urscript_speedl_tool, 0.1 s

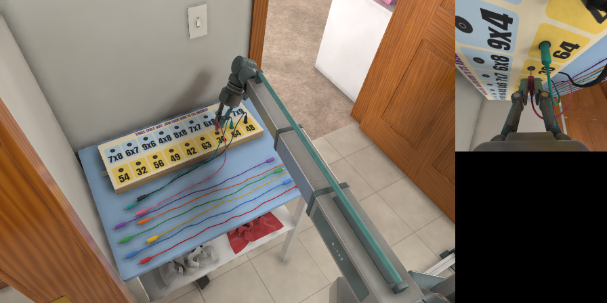R -12 947 904, -38 82 -43, 74 0 -67, 11. Base. Camera 1030, 2 78 63, 100 -2 0

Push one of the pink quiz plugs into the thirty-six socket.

speedl(in_tool([0.000, 0.000, 0.000, 0.00, 0.00, 0.00]), a=5)
rq_move(255)
set_base([0.000, 0.000, 0.00])
